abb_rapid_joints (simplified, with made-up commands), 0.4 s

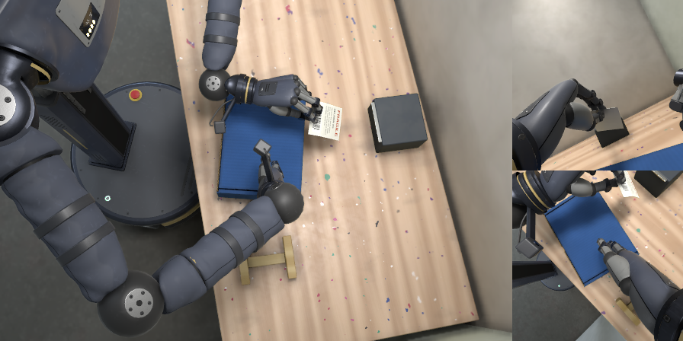R joints 71 45 -100 92 99 -66 11, 405 -180 160, -71 -10 -69, 52 59 -62, 30, tips 56 104 74, 27 144 96, 4 153 102, -18 145 98, -40 125 83. L joints 40 17 -99 90 -53 -86 120, 526 -3 169, 81 -11 -58, -59 -14 -80, 0, tips 15 -43 123, 24 -53 125, 6 -57 124, -10 -41 57, -22 -41 51. Torso joints 860. Base. Camera 472 -384 1266, -4 21 -98, 98 20 1
T_ROB_R: MoveAbsJ [71.4,45.0,-100.2,92.1,99.0,-66.1,10.7], v10, fine, tool0;
T_ROB_R: g_MoveTo 30.0;
T_ROB_R: Set_thumb [55.6,103.6,74.5];
T_ROB_R: Set_index [26.6,143.6,96.5];
T_ROB_R: Set_middle [4.2,153.5,101.9];
T_ROB_R: Set_ring [-17.9,145.0,97.6];
T_ROB_R: Set_little [-40.0,124.9,82.9];
T_ROB_L: MoveAbsJ [39.9,17.4,-99.1,89.9,-53.4,-86.2,119.8], v10, fine, tool0;
T_ROB_L: g_MoveTo 0.0;
T_ROB_L: Set_thumb [15.1,-42.8,122.9];
T_ROB_L: Set_index [23.6,-52.6,124.6];
T_ROB_L: Set_middle [6.4,-57.5,124.0];
T_ROB_L: Set_ring [-9.6,-40.9,56.9];
T_ROB_L: Set_little [-21.8,-41.5,51.3];
Set_torso [859.6];
Set_base [0.0,0.0,0.0];

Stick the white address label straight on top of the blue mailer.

T_ROB_R: MoveAbsJ [71.4,45.0,-100.2,92.2,99.0,-66.2,10.8], v10, fine, tool0;
T_ROB_R: g_MoveTo 29.6;
T_ROB_R: Set_middle [4.1,153.6,101.8];
T_ROB_R: Set_ring [-18.0,145.0,97.6];
T_ROB_R: Set_little [-39.9,125.1,82.9];
T_ROB_L: MoveAbsJ [34.4,15.1,-106.3,93.6,-64.3,-94.7,117.2], v300, fine, tool0;
T_ROB_L: Set_thumb [15.9,-48.0,121.3];
T_ROB_L: Set_index [22.5,-48.3,122.9];
T_ROB_L: Set_middle [6.1,-55.3,123.0];
T_ROB_L: Set_ring [-10.6,-42.1,55.8];
T_ROB_L: Set_little [-21.4,-41.1,51.3];
Set_base [-0.2,0.0,0.0];
